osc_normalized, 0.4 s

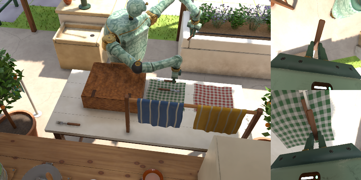R 549 -22 93, -1 0 -100, -55 84 0, 15. L 393 438 214, 0 -1 -100, -100 -7 0, 15. Base. Camera 1268 -1243 1474, -46 50 -73, 74 68 0

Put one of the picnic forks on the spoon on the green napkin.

[-0.012, 0.029, -0.272, 0.011, 0.006, 0.027, 0.83, 0.002, 0.002, -0.001, 0.000, 0.000, 0.000, 0.83, 0.000, 0.000, 0.000]
